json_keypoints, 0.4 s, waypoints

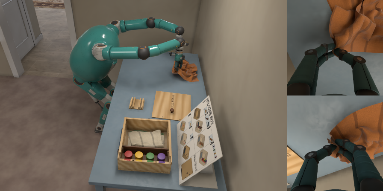R 677 -125 85, 5 -1 -100, 42 91 1, 0, tips 0 -5 142, 12 7 145, -12 8 145. L 673 90 84, 5 1 -100, -1 -100 -2, 0, tips 0 5 142, 12 -7 145, -12 -7 145. Base. Camera 570 -1727 1090, -8 77 -63, 99 13 4
{"right": {"points": [670.7, -123.5, 204.6, 672.6, -134.3, 84.7, 681.1, -116.2, 84.9], "thumb": [0.0, -4.5, 141.9], "index": [11.5, 7.2, 144.6], "middle": [-11.5, 7.7, 144.9]}, "left": {"points": [667.4, 88.3, 204.0, 673.3, 80.1, 84.0, 673.6, 100.1, 84.3], "thumb": [0.0, 4.9, 142.1], "index": [11.5, -7.0, 145.0], "middle": [-11.5, -7.1, 145.2]}, "base": [0.0, 0.0, 0.000]}

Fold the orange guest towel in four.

{"right": {"points": [653.1, -142.6, 257.9, 664.8, -155.7, 138.7, 669.6, -136.3, 138.8], "thumb": [0.0, 8.5, 134.9], "index": [11.5, -4.5, 139.3], "middle": [-11.5, -5.3, 138.9]}, "left": {"points": [656.0, 113.6, 255.5, 670.0, 104.5, 136.2, 670.2, 124.5, 136.4], "thumb": [0.0, -7.5, 135.6], "index": [11.5, 4.2, 139.6], "middle": [-11.5, 5.3, 139.8]}, "base": [0.0, -0.1, 0.000]}
